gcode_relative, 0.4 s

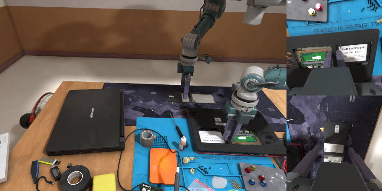R 96 -191 45, -1 1 -100, -68 -73 0, 80. L 183 83 37, 0 0 -100, 73 -68 0, 11. Camera 702 230 524, -53 -62 -58, -77 64 2

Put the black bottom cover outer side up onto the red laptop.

T2 G91 G1 X-0.3 Y0.1 Z-8.8 A0.0 B0.0 C0.0 S0.3
